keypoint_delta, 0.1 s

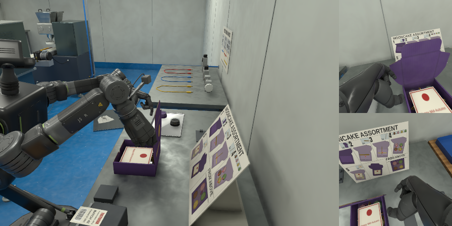R -75 417 707, -4 77 63, 69 48 -55, 30, tips 15 16 125, 15 78 126, 6 44 74, -10 40 66, -22 39 60. L -108 471 1002, 19 85 -49, -98 19 -6, 30, tips 15 -16 124, 15 -78 126, 7 -43 74, -10 -41 66, -22 -39 60. Base. Camera 656, 1 42 91, 100 -2 0

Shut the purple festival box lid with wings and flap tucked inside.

R510495527517497507502508487t500499500i500500500m501500500r500499500l500500500 L528485517469490488478511503t500500500i500500500m500500500r500500500l500500500 B500500500
